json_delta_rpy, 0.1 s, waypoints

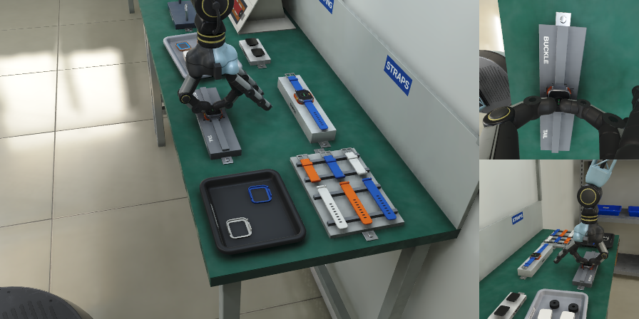R 683 25 32, 1 0 -100, 95 -31 1, 4, tips 0 -17 156, 30 123 158, 0 11 158, -30 125 157. Camera 183 -830 712, 43 63 -64, 84 -55 2

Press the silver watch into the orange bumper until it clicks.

{"arm": {"position": {"x": -0.6, "y": -0.7, "z": -19.1}, "rotation": {"roll": 0.0, "pitch": -0.2, "yaw": 0.2}, "grip": 0.00, "thumb": {"thumb_x": 0.0, "thumb_y": 5.3, "thumb_z": -1.4}, "index": {"index_x": 0.0, "index_y": -9.0, "index_z": 7.1}, "middle": {"middle_x": 0.0, "middle_y": -7.4, "middle_z": -3.6}, "ring": {"ring_x": 0.0, "ring_y": -12.7, "ring_z": 10.4}}}
